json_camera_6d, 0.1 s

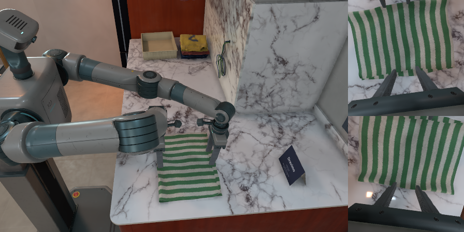R -63 190 1163, 1 75 66, 9 66 -75, 66. L 166 181 1181, -12 75 65, -9 -66 74, 66. Base. Camera 959, -1 -75 -66
{"right": {"position": [-0.063, 0.190, 1.163], "rotation": [0.996, -0.066, 0.063, 0.091, 0.657, -0.748], "gripper": 0.066}, "left": {"position": [0.166, 0.181, 1.181], "rotation": [-0.989, -0.029, -0.145, -0.090, -0.663, 0.743], "gripper": 0.066}, "base": [0.000, 0.000, 0.000]}

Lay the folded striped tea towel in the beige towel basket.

{"right": {"position": [-0.064, 0.197, 1.172], "rotation": [0.997, -0.060, 0.057, 0.082, 0.659, -0.748], "gripper": 0.066}, "left": {"position": [0.166, 0.187, 1.188], "rotation": [-0.991, -0.029, -0.134, -0.081, -0.664, 0.743], "gripper": 0.066}, "base": [0.000, 0.000, 0.000]}
